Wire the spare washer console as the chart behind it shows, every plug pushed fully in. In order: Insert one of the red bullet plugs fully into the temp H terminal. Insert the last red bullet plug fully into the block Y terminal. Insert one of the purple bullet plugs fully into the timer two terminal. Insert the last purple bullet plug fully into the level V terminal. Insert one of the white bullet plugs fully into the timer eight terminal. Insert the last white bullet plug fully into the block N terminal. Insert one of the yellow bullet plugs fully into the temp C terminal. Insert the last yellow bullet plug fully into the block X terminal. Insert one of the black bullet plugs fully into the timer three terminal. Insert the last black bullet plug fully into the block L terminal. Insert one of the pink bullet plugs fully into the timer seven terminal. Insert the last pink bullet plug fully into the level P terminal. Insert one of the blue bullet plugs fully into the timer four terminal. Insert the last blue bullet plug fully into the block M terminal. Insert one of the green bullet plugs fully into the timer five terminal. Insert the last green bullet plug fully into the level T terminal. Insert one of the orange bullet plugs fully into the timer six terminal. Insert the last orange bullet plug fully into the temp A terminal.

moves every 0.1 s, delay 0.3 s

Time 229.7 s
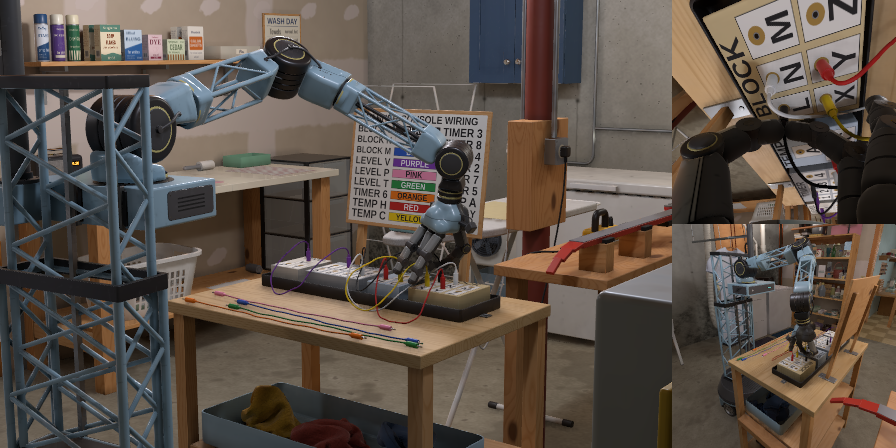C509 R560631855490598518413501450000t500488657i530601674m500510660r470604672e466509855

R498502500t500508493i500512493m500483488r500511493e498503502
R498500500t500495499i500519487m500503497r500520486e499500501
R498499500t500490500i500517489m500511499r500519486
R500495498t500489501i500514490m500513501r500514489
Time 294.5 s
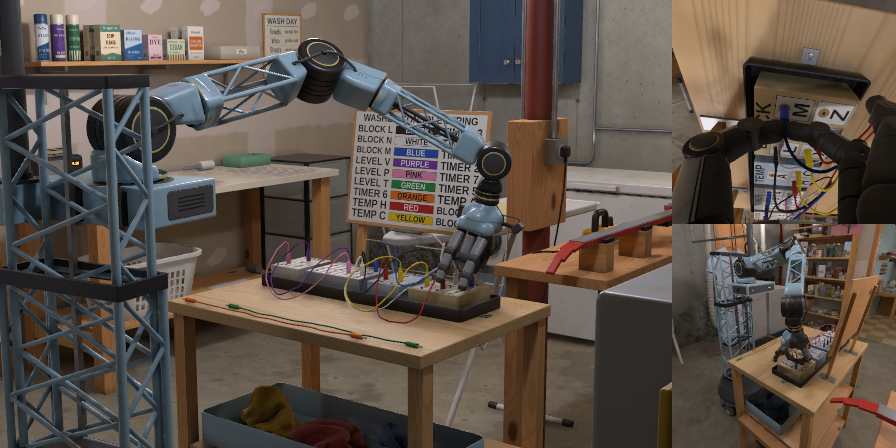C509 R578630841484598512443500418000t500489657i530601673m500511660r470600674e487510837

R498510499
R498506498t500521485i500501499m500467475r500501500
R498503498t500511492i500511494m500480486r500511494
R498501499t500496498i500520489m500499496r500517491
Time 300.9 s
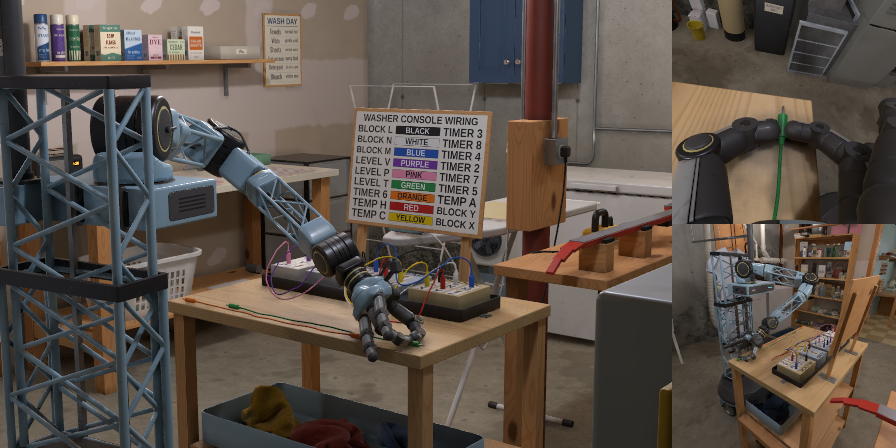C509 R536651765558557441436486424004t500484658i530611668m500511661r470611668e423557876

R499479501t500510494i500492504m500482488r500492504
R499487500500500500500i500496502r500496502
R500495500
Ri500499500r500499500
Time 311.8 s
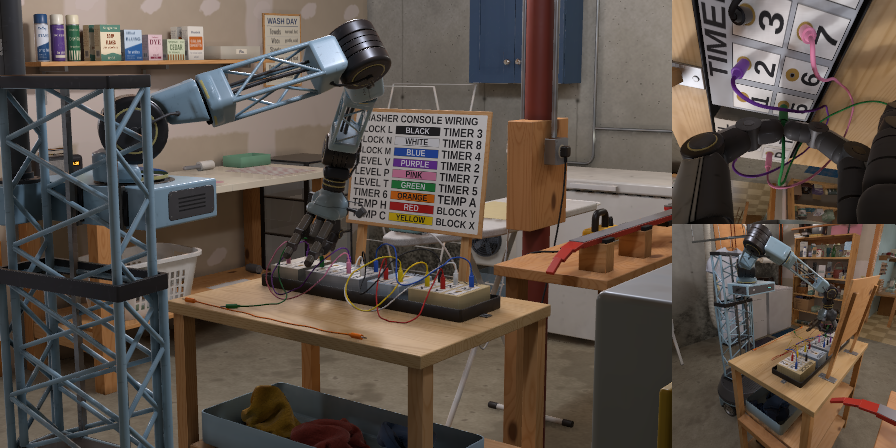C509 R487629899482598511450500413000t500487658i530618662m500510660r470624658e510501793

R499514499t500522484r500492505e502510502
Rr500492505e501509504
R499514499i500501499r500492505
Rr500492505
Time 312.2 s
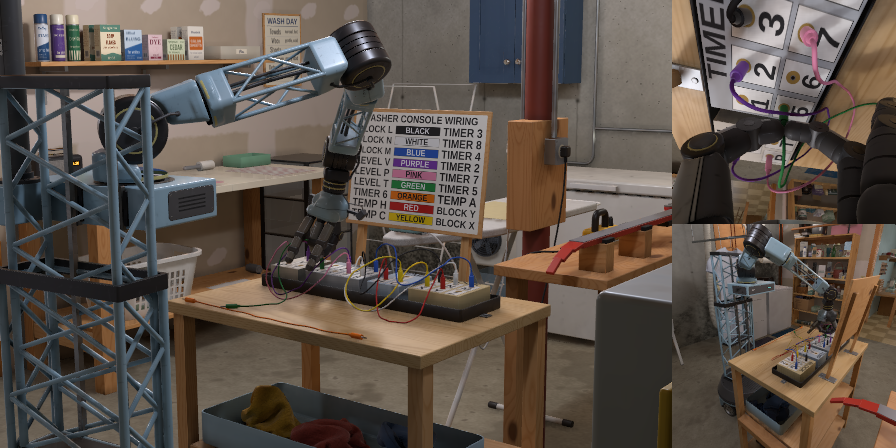C509 R487630899482598511450500413000t500488658i530610669m500510660r470614666e510502793

R499514499r500492504
hold
R499512499
R499508499i500504497r500497501
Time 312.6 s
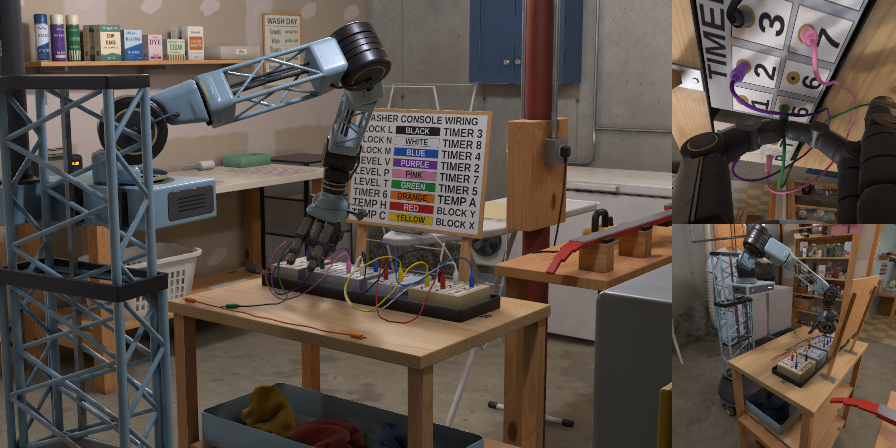C509 R488630899482598511450501413000t500488657i530604673m500510660r470603673e510503793

R499504499t500519486i500504498m500468476r500500499
R499501499t500508493i500508494m500483488r500512493
R499500500t500495499i500516488m500503498r500520488
R499498500t500490500i500512491m500511500r500523486
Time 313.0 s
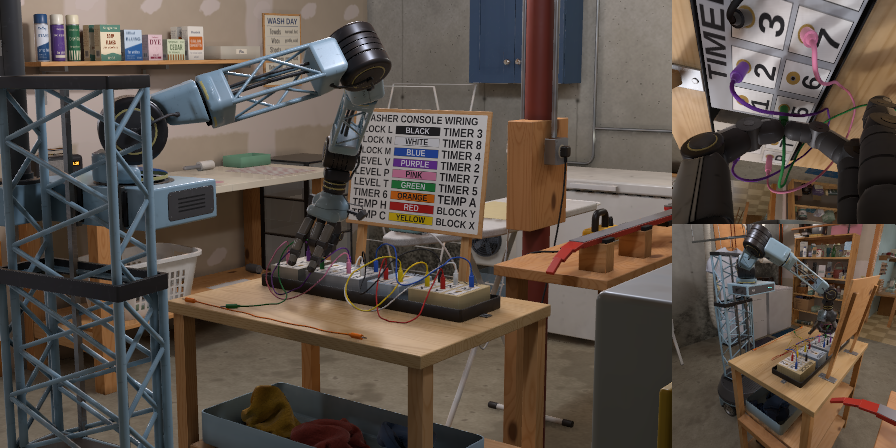C509 R488630899482598511450501413000t500488658i530603673m500510660r470597675e510502793

R502495499t500489501i500513490m500513501r500517488
R506492496t500490501i500510492r500511492
R511486491t500496500m500504500e502493487
R513479486t500499500e503489480
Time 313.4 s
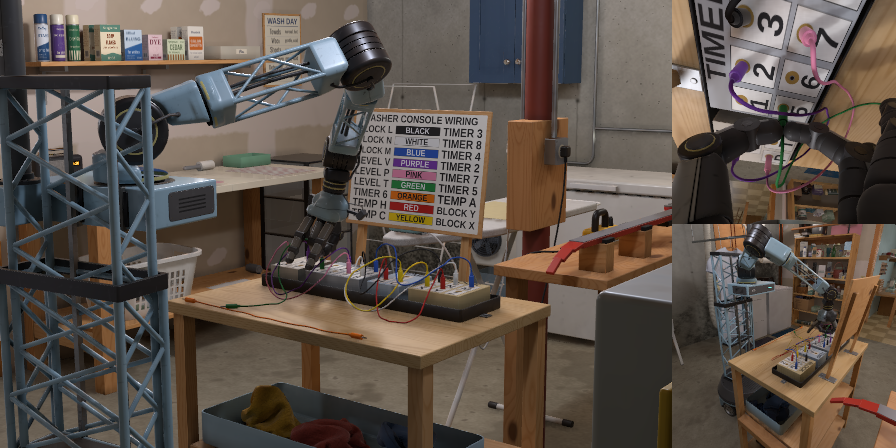C509 R487630899482598511450500413000t500486657i530613667m500510659r470610668e510502793

R505471481e500480477
R489465477499498500500e496471477
R471467474498496500500e492468481
R459475472498494500500e491470485
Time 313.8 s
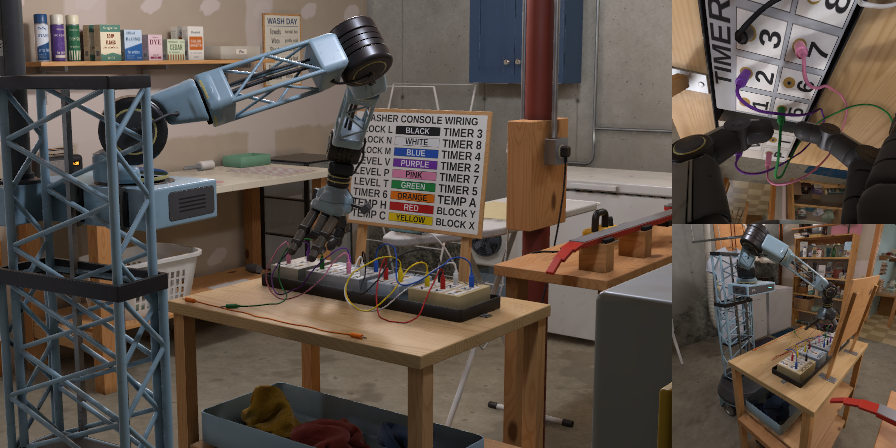C509 R491625896482598511450500413021t500477657i530624657m500521660r470624658e510499788

R452487470498493500500e491475490
R450496469498493500500e492480495
R450502468497493501500
R450506468497493501500
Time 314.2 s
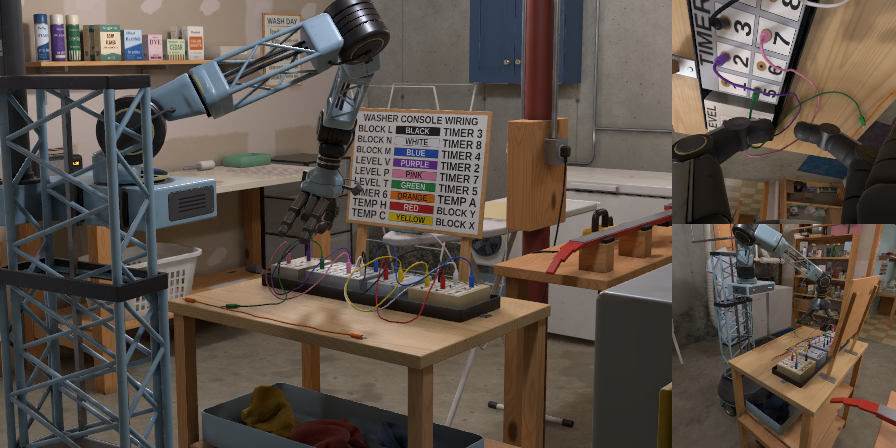C509 R482613886482598509454499411021t500477658i530625657m500521660r470625657e508487780

R450508469497493501500
R450511469498493501500e492492510
R452517471498493500500e495498514
R455525472498493500500e496505522
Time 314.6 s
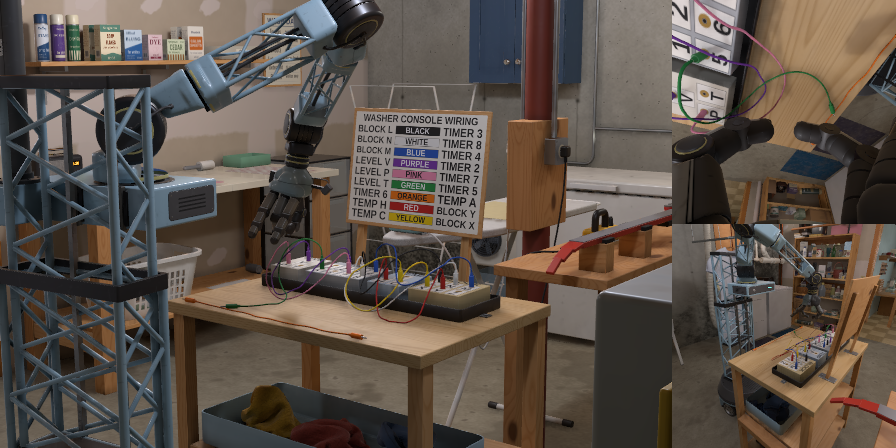C509 R462612873482598504462497407021t500477658i530625657m500521660r470625657e504479779

R460532476497493501500e498511529
R468536481497493501500e499517532
R476536485498493501500e500521530
R483532489498494500500e501521526
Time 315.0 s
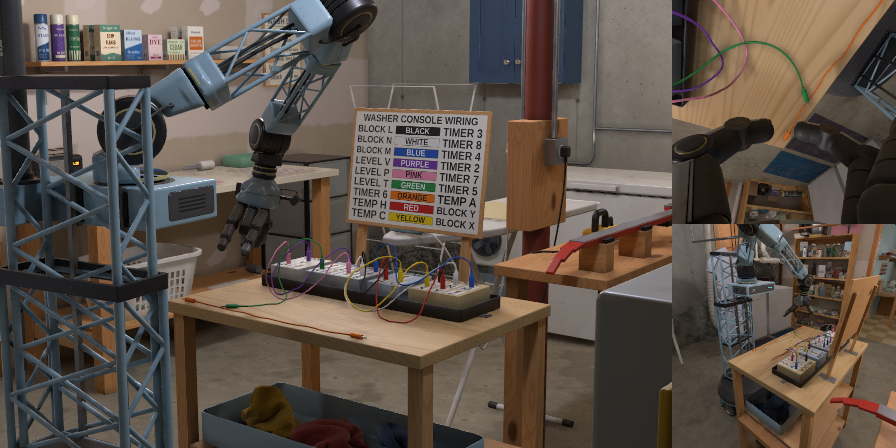C509 R443619861482598500471495404021t500477658i530625657m500521660r470625657e501477785

R488524492
R493515495
R496508497
hold
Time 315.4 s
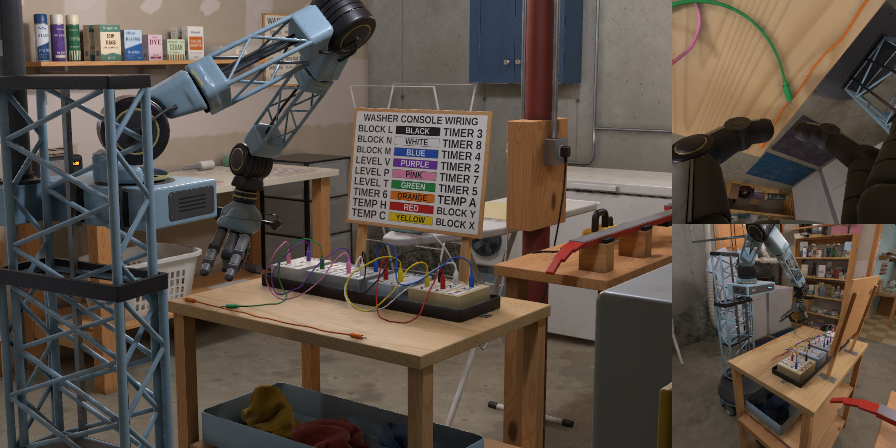C509 R432633855481598495481492402021t500477658i530625657m500521660r470625657e501484797

hold
R500500501
hold
hold
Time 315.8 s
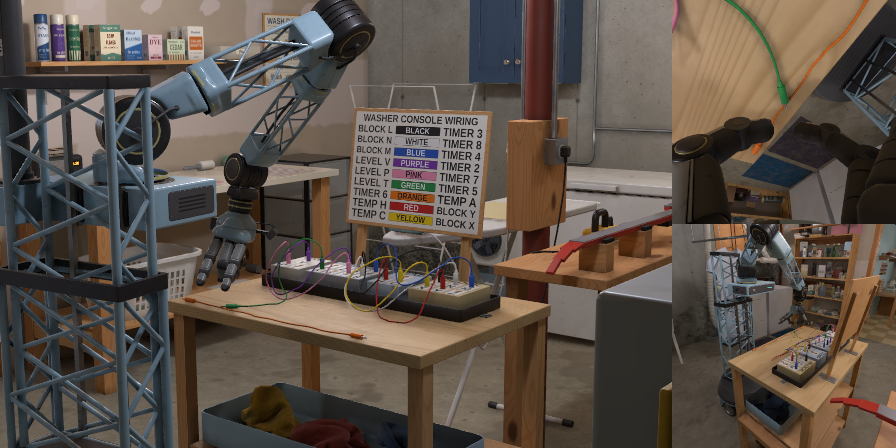C509 R430637853481598495481491402021t500477658i530625657m500521660r470625657e501487801

hold
R502504499500499504500
R504509499500499509500
R506513498500498514500
R506513498501498516500
R505513498501498518500
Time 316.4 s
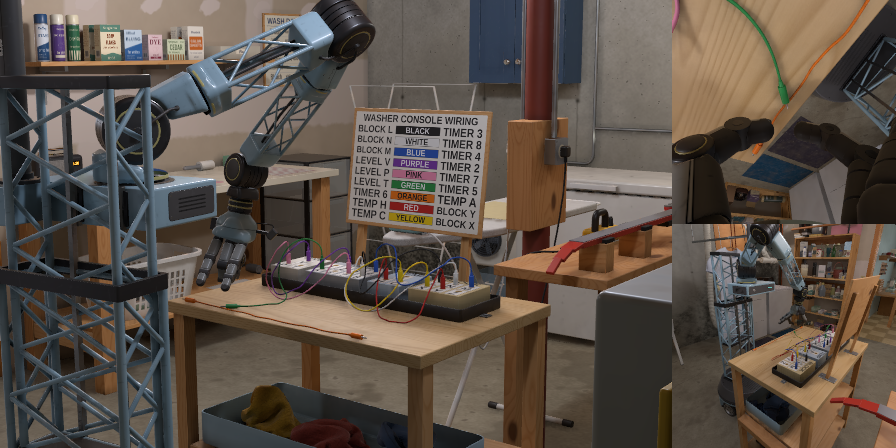C509 R430637853481598495481491402021t500477658i530625657m500521660r470625657e502488800

R505512499501499518500
R505513499500499519500
R504513500500498518500e517567459
R502514500501498516500e511569464
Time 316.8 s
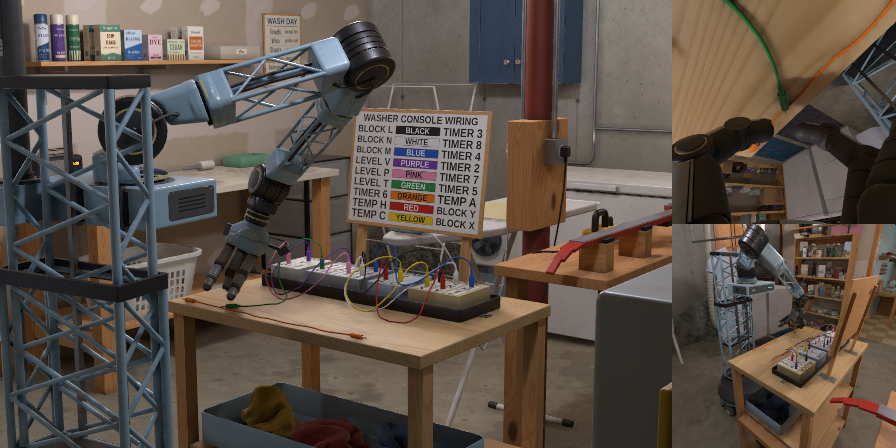C509 R432643853461592494487488402021t500477658i530625657m500521660r470625657e513506785

R502513500501499512500
R501512499500500507500e502541481
R500512500500500502500t500502500m500499500e500526492
R499509500t500505500m500495500
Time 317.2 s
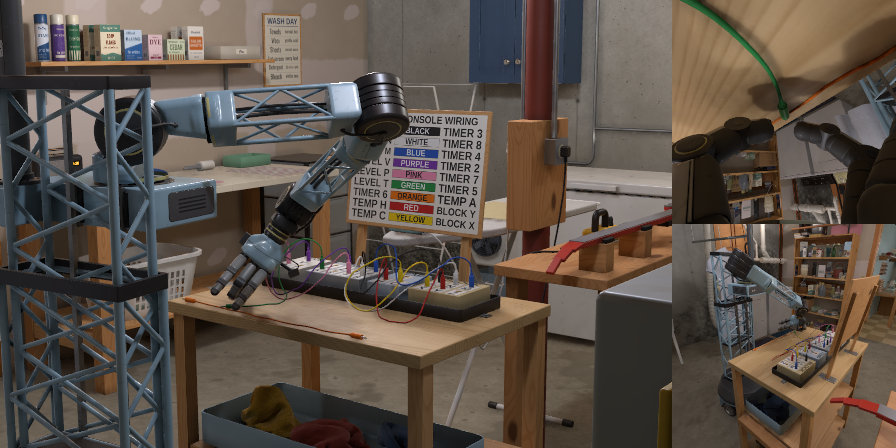C509 R433647853440580493492486401021t500477658i530625657m500521660r470625657e520532769

R500506500t500505500
R500505499m500495500
Rt500503501m500495500
Rm500495500
